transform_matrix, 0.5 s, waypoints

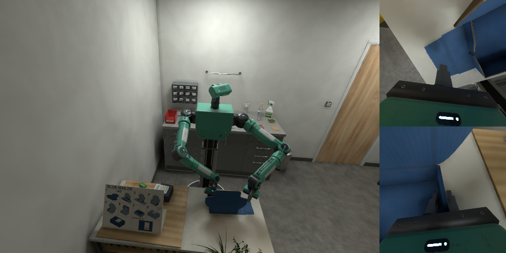R 589 0 907, 70 -16 -70, 2 -97 24, 23. L 556 308 961, 0 1 -100, -52 -85 -1, 0. Base. Camera 1514 -88 2122, -87 -8 -49, -10 99 2
right matrix: 0.717 0.019 0.697 0.589 0.178 -0.972 -0.156 0.000 0.674 0.236 -0.700 0.907; gripper: 0.023
left matrix: 0.852 -0.524 0.003 0.556 -0.524 -0.852 0.009 0.308 -0.002 -0.009 -1.000 0.961; gripper: 0.000
base: 0.000 0.000 0.000

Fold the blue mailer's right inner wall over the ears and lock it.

right matrix: 0.704 0.005 0.710 0.589 0.176 -0.970 -0.168 0.002 0.688 0.243 -0.684 0.898; gripper: 0.021
left matrix: 1.000 -0.006 0.005 0.556 -0.006 -1.000 0.010 0.366 0.005 -0.010 -1.000 0.917
base: 0.000 0.000 0.001
